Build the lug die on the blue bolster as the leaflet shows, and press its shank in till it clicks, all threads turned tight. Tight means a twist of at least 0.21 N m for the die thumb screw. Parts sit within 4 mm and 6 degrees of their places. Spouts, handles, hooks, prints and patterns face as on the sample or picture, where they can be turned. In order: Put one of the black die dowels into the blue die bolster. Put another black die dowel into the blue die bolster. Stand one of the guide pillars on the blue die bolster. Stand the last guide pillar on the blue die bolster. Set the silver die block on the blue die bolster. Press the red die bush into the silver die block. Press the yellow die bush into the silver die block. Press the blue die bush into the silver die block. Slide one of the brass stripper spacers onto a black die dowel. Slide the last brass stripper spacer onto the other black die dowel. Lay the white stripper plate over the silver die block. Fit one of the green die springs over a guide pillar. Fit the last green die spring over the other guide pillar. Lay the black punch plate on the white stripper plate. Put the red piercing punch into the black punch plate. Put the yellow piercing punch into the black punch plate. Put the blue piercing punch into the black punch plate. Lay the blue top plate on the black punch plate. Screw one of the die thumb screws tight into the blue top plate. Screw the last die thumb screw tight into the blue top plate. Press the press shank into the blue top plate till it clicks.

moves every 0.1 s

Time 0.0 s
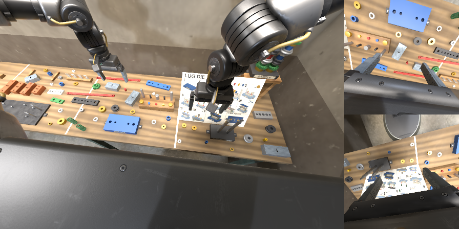C561 R534603312500600500401500511110e587501312 L427612362500600500401500511110e386522322

L500500500500500500460
L503502500500502500460
L507505501500506500460
L513510504500515500460
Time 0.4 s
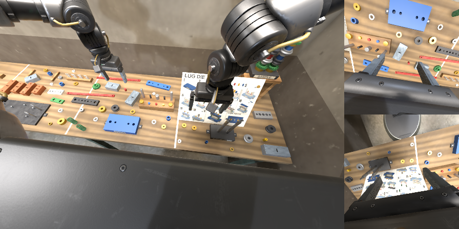C561 R534603312500600500401500511110e587501312 L429614362500600500401500517080e387522322

L520515506500525500460
L524519507500532500460
L525520507500534500470
L525519507500535500500e525506514
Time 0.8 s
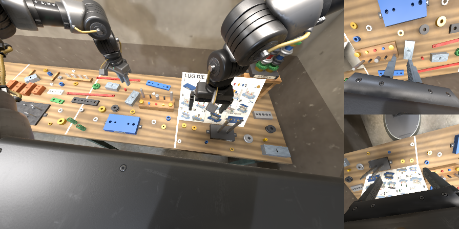C561 R534603312500600500401500511110e587501312 L438621365500600500418500558028e395525328

L524519507500534500500
L524519507501535500500e521513512
L524519507501534500500
L524520507500534500500
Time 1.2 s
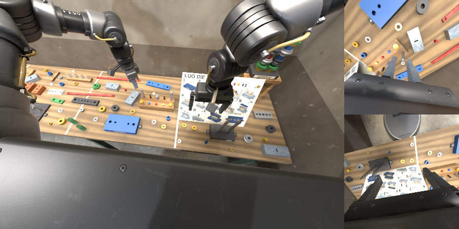C561 R534603312500600500401500511110e587501312 L448629368500600500455500590028e405530334

L524520507500534500500
L524521506500535500500e524514509
L524521506500535499500e522518508
L522524506500527500500
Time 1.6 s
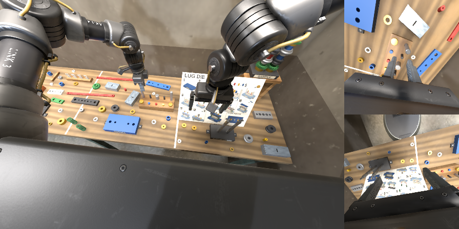C561 R534603312500600500401500511110e587501312 L458638371500600499503501600028e415536338

L520526506501514500500
L516524505
L509519502
L503511501500500500500
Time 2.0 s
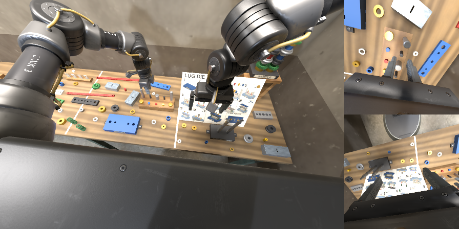C562 R534603312500600500401500511110e587501311 L463647373500600500510500599028e423543340

hold
hold
L500500499
hold
L500501500
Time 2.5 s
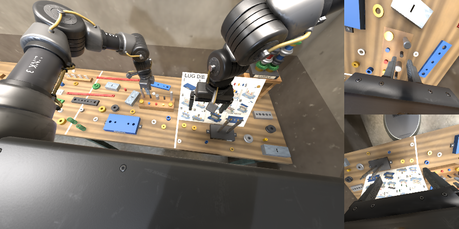C561 R534603312500600500401500511110e587501312 L463648373500600500510500599028e424544340

L500504500
L500509500500501500500
L500516500
L499522500500501500500
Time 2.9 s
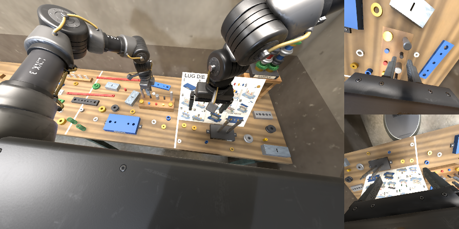C561 R534603312500600500401500511110e587501312 L463651373500600500511500599028e425547340

L499525499
L500524500
L500519500
L500512500
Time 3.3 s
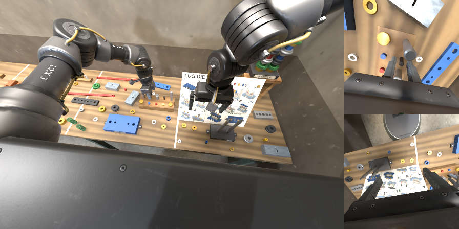C561 R534603312500600500401500511110e587501312 L463660373500600500512500599028e426554340

L501505500
hold
hold
L500499500500500500472
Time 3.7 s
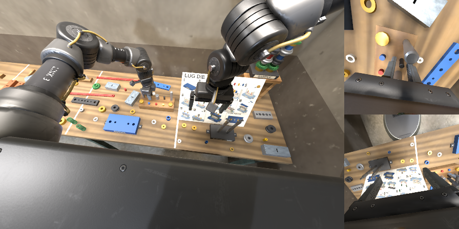C561 R534603312500600500401500511110e587501312 L463662373500600500512500599028e427555340

hold
hold
hold
hold
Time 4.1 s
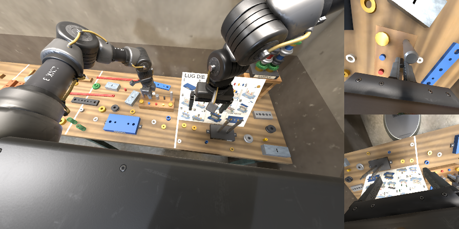C561 R534603312500600500401500511110e587501312 L463662373500600500512500599010e427555340

L500496499e496500499
L500490499e492498498
L500479500e492489499
L499469500e492480500
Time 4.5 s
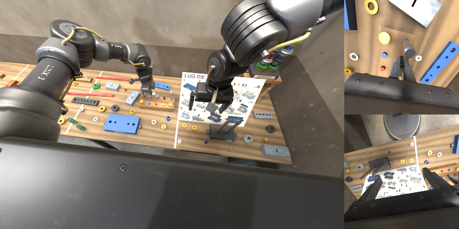C562 R534603312500600500401500511110e587501312 L463657373500600500512500599010e425554340

L495460495500500500500e485470499
L488455488e474465496
L476460479e461469491
L465471470e452475486
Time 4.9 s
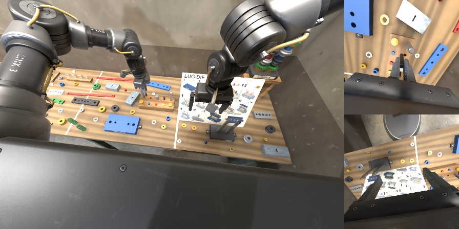C561 R534603312500600500401500511110e586501312 L456641367500600501512499599010e414541338

L457486463
L455494461
L455500461499499500500
L455501460
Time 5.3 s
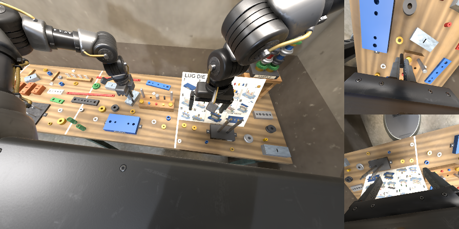C561 R534602312500600500401500511110e587501312 L441638353500600500511500599010e394537330

L455502460
L456503460
L457509461e453513465
L458516463
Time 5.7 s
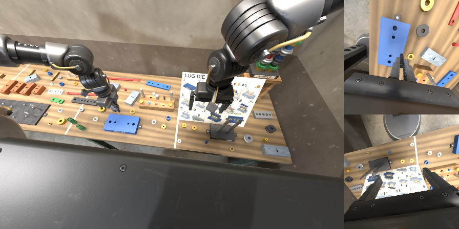C561 R534603312500600500401500511110e587501312 L421641335500600500511500599010e374540316

L466525470
L477532480
L488531489500499500500e489525488
L495522496
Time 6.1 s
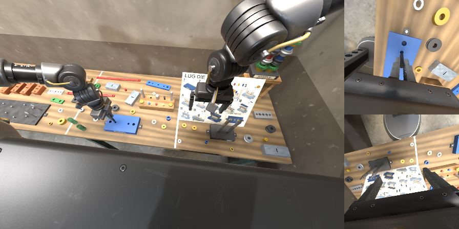C561 R534603312500600500401500511110e587501312 L412653327500600500510500599010e365550307

L499512499
L500505500
hold
hold
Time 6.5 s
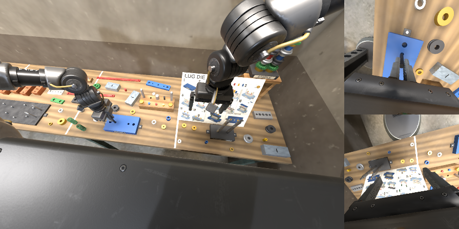C561 R534603312500600500401500511110e587501312 L412655327500600500510500599010e364552307

hold
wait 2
L500501501
L500503501
L500504501
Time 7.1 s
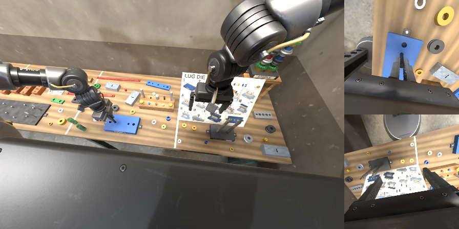C561 R534603312500600500401500511110e587501312 L412656327500600500510500599010e365553307

L500504500
L500506500
L500508499
L500511500
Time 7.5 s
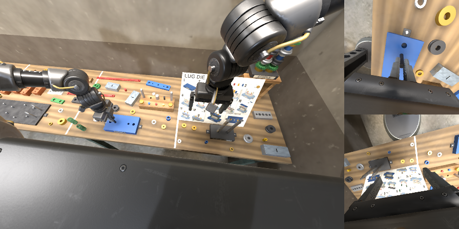C561 R534603312500600500401500511110e587501312 L411658328500600500510500600010e365554308

L500514500
L500517500
L500520500
L500522500
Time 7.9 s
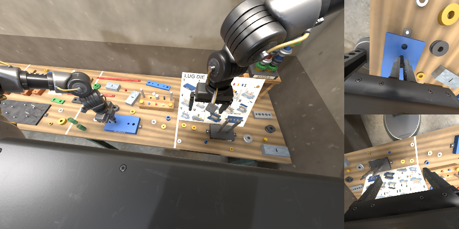C561 R534603312500600500401500511110e586501313 L411662328500600500510500599010e365556309

L500521500
L500518500
L499517500
hold
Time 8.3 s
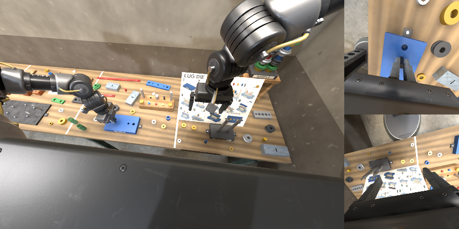C561 R534603312500600500401500511110e586501314 L411663329500600500510500599010e365558310

R498501504 L499502503
hold
L499502503
hold
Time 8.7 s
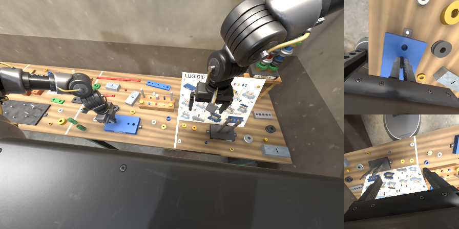C561 R534603312500600500401500511110e587501312 L412663328500600499510501599010e366557309

hold
L499502503501500500517
hold
hold
